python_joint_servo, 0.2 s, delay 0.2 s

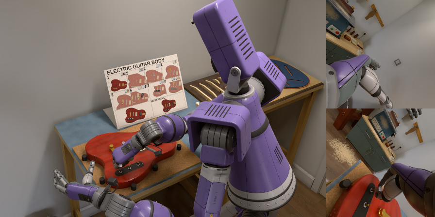R joints 54 -2 -64 96 7 -78 2, 435 165 96, 35 -19 -92, 48 87 0, 6, tips 15 31 124, 16 59 125, 6 45 62, -10 43 56. L joints 6 26 48 115 83 -51 54, 431 432 309, 72 -70 0, -69 -71 12, 96, tips 15 12 123, 21 -106 124, 4 -106 125, -13 -107 122. Torso joints 491. Base. Camera -190 1085 1181, 35 -73 -58, -88 -47 5
right.servo_j([0.942, -0.032, -1.125, 1.682, 0.123, -1.354, 0.041])
right.gripper.move(0.006)
right.move_thumb(0.015, 0.031, 0.124)
right.move_index(0.016, 0.059, 0.125)
right.move_middle(0.006, 0.045, 0.062)
right.move_ring(-0.010, 0.043, 0.056)
left.servo_j([0.098, 0.457, 0.845, 2.007, 1.451, -0.884, 0.949])
left.gripper.move(0.096)
left.move_thumb(0.015, 0.012, 0.123)
left.move_index(0.021, -0.106, 0.124)
left.move_middle(0.004, -0.106, 0.125)
left.move_ring(-0.013, -0.107, 0.122)
torso.move(0.491)
base.move(0.000, 0.000, 0.000)

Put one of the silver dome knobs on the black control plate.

right.servo_j([0.937, -0.032, -1.114, 1.671, 0.148, -1.348, 0.036])
right.gripper.move(0.000)
right.move_thumb(0.017, 0.045, 0.121)
right.move_index(0.018, 0.045, 0.121)
right.move_ring(-0.010, 0.042, 0.056)
